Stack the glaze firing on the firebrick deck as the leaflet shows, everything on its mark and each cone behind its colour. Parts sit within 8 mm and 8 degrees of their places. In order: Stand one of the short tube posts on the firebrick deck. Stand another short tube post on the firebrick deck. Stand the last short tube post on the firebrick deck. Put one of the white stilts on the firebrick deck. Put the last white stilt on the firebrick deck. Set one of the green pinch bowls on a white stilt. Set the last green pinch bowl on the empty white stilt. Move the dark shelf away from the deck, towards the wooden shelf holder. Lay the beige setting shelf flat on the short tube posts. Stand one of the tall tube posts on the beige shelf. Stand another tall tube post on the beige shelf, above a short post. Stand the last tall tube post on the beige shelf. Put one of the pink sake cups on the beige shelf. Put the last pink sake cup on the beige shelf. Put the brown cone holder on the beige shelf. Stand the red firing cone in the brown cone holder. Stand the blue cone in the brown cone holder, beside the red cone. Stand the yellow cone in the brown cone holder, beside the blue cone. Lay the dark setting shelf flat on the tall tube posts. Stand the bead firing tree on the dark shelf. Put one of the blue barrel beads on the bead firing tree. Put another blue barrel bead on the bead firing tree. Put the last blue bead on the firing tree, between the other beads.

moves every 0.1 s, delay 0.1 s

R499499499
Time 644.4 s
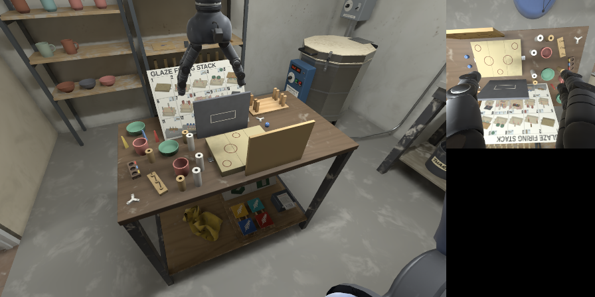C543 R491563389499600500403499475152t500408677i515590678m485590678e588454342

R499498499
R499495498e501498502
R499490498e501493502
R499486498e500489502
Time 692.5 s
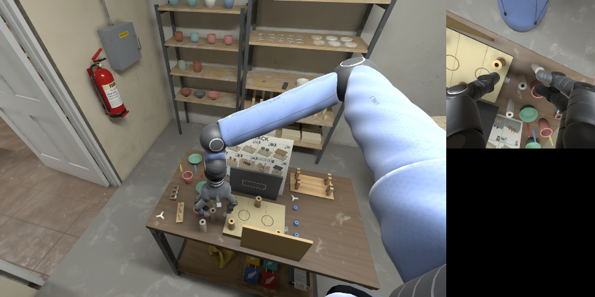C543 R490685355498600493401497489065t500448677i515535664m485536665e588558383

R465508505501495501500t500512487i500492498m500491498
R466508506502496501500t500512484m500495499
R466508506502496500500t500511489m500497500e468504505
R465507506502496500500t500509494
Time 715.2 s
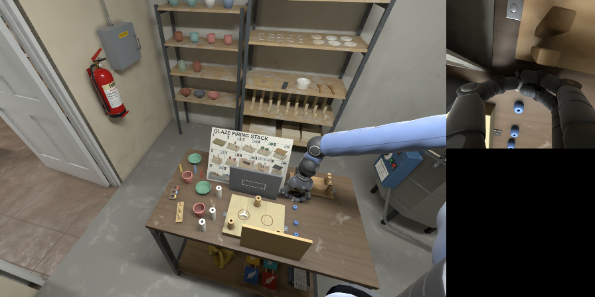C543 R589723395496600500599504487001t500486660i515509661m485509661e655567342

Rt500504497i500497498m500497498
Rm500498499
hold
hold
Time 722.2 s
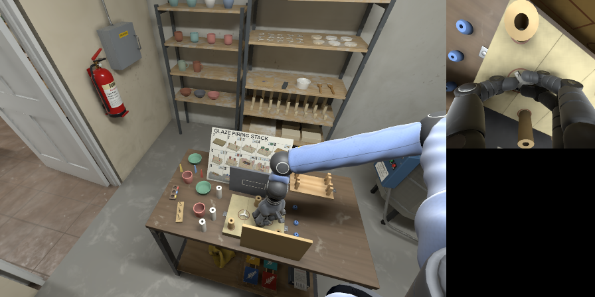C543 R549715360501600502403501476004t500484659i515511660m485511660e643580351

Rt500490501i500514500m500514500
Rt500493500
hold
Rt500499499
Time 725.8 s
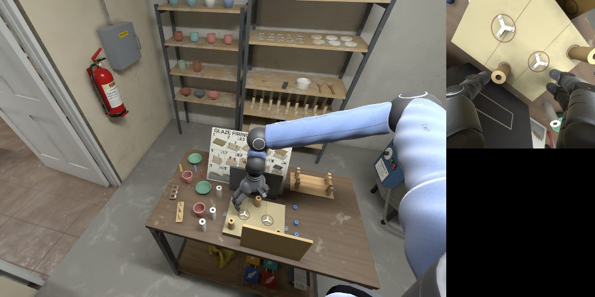C543 R527701379500600501409501459113t500429677i515565678m485564678e624574366

R449490513500492500500t500508500i500496500m500496500e454498523
R447492511500492500500t500509500e452497522
R447494511500493500500t500500501i500497500m500496500
R447498512500493500500t500509500i500489500m500489500
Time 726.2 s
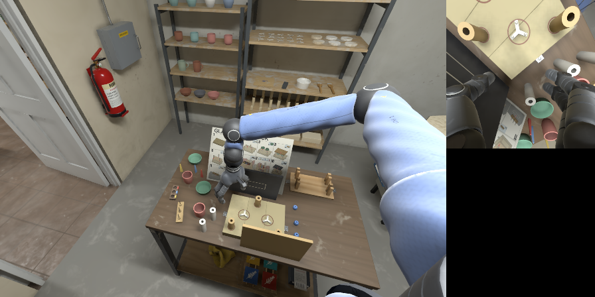C543 R506697386500600501414501448097t500438677i515558678m485558678e604573376

R450501515500492500500t500503500i500499500m500499500
R454504523500491501500t500509499i500494500m500495500
R459506529501491501500t500499499i500504500m500505500e458502509
R468508530501492500500
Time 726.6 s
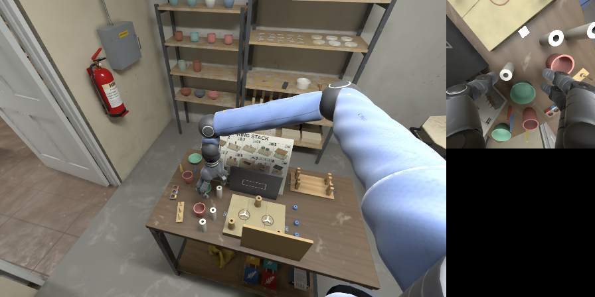C543 R485698395500600500421500438087t500444677i515553678m485553678e583575382

R474510527501494500500t500497500i500504500
R483514518500496501500
R491514510501498501500
R497508504
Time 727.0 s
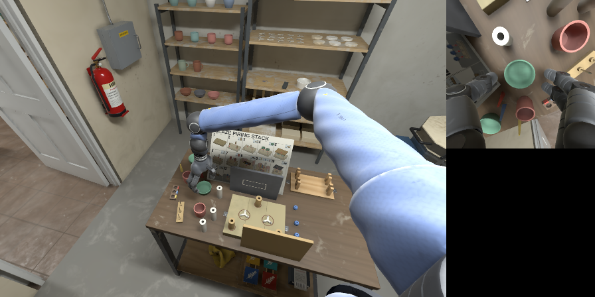C543 R474703406501600499428500431091t500442677i515556678m485556678e569577384

hold
hold
hold
R500507500500499500500
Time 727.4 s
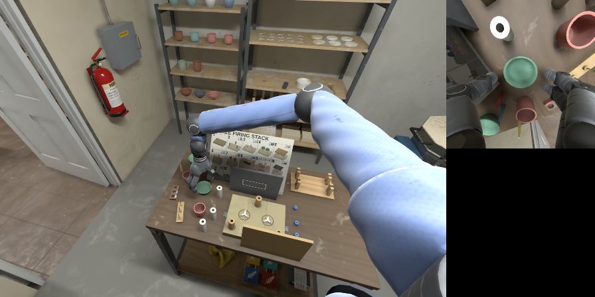C543 R473706407500600500428500431091t500442677i515556678m485556678e568578384

R500515500
R500520499
R500519499
R500515499
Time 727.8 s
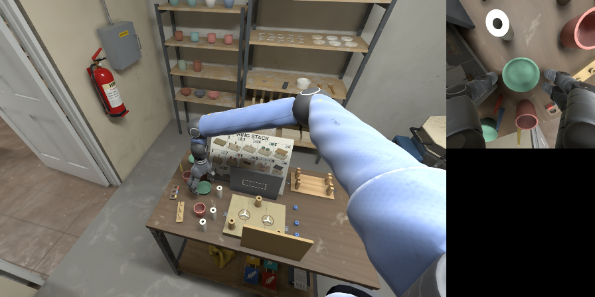C543 R473711408500600500429500430091t500442677i515556678m485556678e567582383

R499509498
R499504498
hold
hold
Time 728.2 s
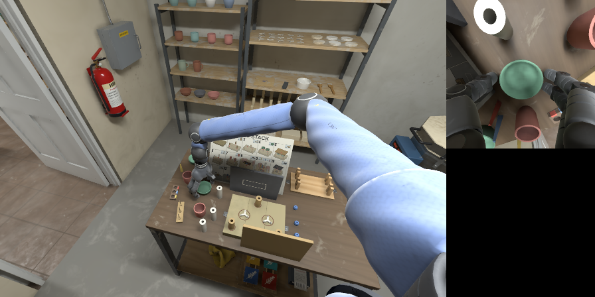C543 R473717408500600500429500430091t500442677i515556678m485556678e566585383

Rt500504500i500496500m500496500
Rt500505500i500495500m500495500
Rt500505500m500495500
Rt500505500i500495500m500495500
Rt500505500i500495500m500495500
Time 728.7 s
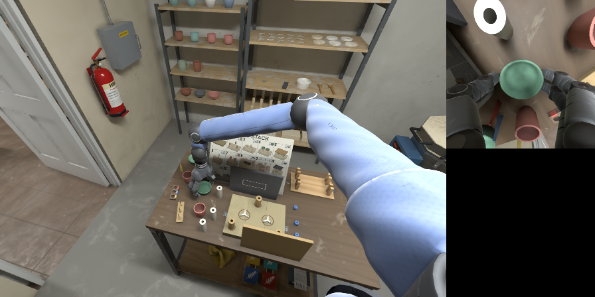C543 R473716408500600500429500430082t500447677i515552678m485552678e566585383

Rt500505500i500495500m500495500
Rt500505500i500495500m500495500
Rt500505500i500495500m500495500
Rt500499500i500495500m500495500
Rt500504500i500497500m500497500
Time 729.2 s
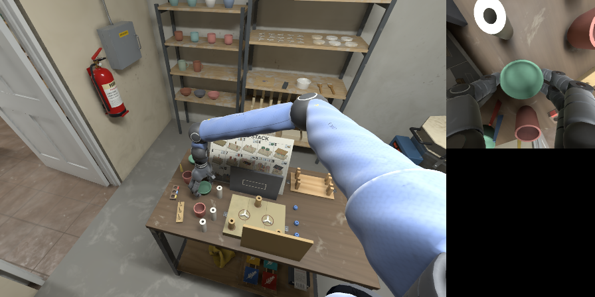C543 R473716408500600500429500430071t500452677i515546678m485546678e566585383

Rt500512498i500492499m500492499
Rt500521496i500487498m500488498
Rt500522496i500485498m500485498
Rt500522496i500483497m500483497
hold
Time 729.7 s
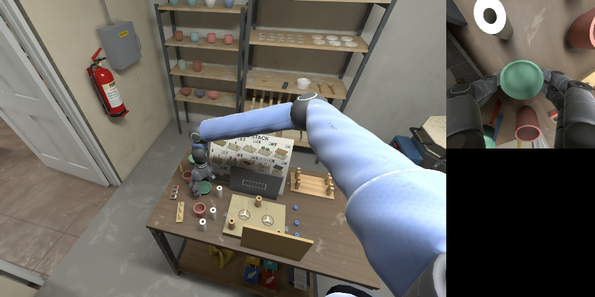C543 R473717408500600500429500430068t500454676i515545678m485545678e566585383

hold
R499492499
R500485498
R502476493500498500500e505484503
R504471486500496500500e509482503
